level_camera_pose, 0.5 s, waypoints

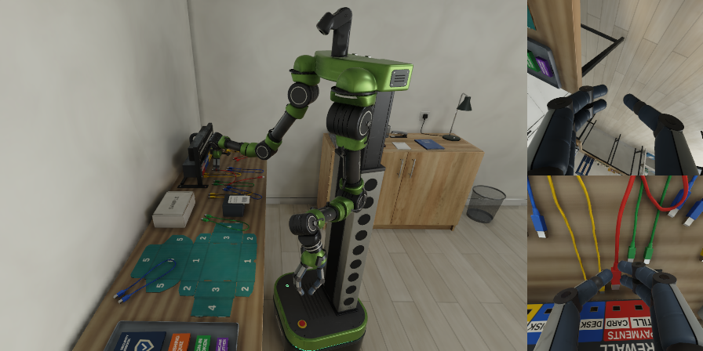R -315 841 1710, -10 99 -2, 4 -1 -100, 8, tips 0 -12 145, 12 12 146, -12 13 147. L 141 815 702, -24 88 -41, 93 33 16, 22, tips 0 20 146, 12 -19 147, -12 -19 147. Base. Camera 1706, 0 46 89, 100 1 0
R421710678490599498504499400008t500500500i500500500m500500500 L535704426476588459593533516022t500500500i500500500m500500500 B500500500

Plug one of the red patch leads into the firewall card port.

R413710678489599492510493401000t500508497i500494497m500492497
